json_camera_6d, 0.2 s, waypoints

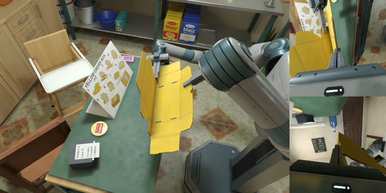R 57 -100 1032, -13 78 -61, 96 -5 -26, 2. L 196 -54 906, -63 42 66, 77 46 44, 3. Base. Camera 1004, 2 -61 -79
{"right": {"position": [0.057, -0.100, 1.032], "rotation": [0.235, 0.624, 0.745, 0.963, -0.048, -0.264], "gripper": 0.002}, "left": {"position": [0.196, -0.054, 0.906], "rotation": [0.120, -0.783, 0.610, 0.770, 0.461, 0.442], "gripper": 0.003}, "base": [0.000, 0.000, 0.000]}

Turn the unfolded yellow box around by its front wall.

{"right": {"position": [0.068, -0.100, 1.030], "rotation": [-0.048, 0.606, 0.794, 0.992, 0.125, -0.036], "gripper": 0.000}, "left": {"position": [0.196, -0.054, 0.906], "rotation": [0.122, -0.782, 0.611, 0.765, 0.467, 0.444], "gripper": 0.000}, "base": [0.000, 0.000, 0.000]}
